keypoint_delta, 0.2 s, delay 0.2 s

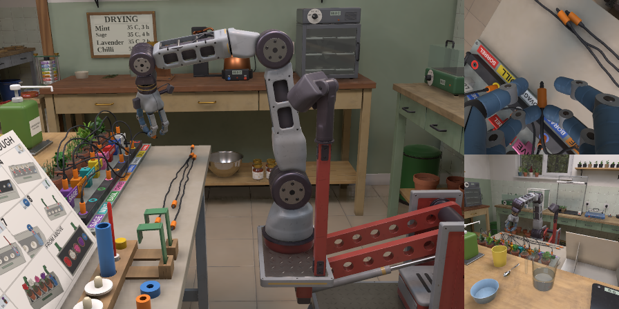R -262 373 1466, 0 94 35, 65 27 -71, 29, tips 18 -23 147, 18 23 146, -18 9 144, -18 -8 144. Base. Camera 1295, -1 30 95, 100 2 0

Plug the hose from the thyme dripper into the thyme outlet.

R514492450441502456408498435t500500500i500500500m499487494r500513493 B500500500
